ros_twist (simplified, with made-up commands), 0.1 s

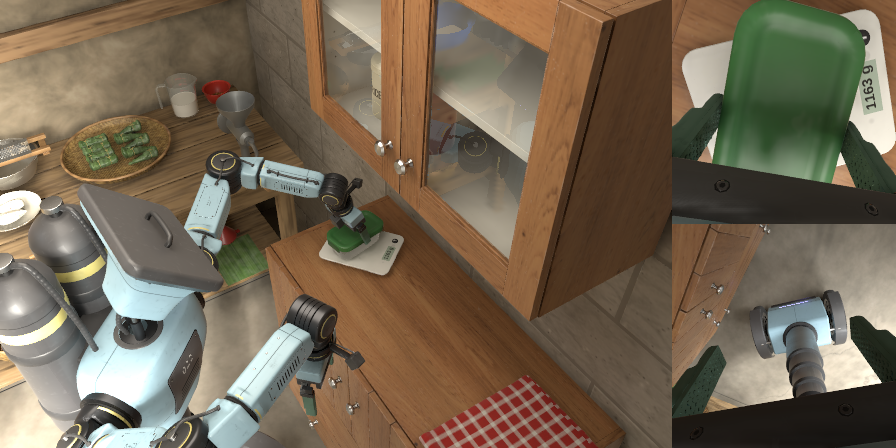R 407 -2 288, 0 0 -100, 0 -100 0, 110. L 308 650 79, 18 27 -95, 83 -56 0, 97. Camera 681 -678 1402, -22 69 -68, 96 26 -5

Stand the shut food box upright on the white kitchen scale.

right_twist: {linear: {x: 0.000, y: 0.000, z: 0.000}, angular: {x: 0.00, y: 0.00, z: 0.00}}
right_gripper: {position: 0.110}
left_twist: {linear: {x: 0.000, y: 0.000, z: 0.000}, angular: {x: 0.00, y: 0.00, z: 0.00}}
left_gripper: {position: 0.110}
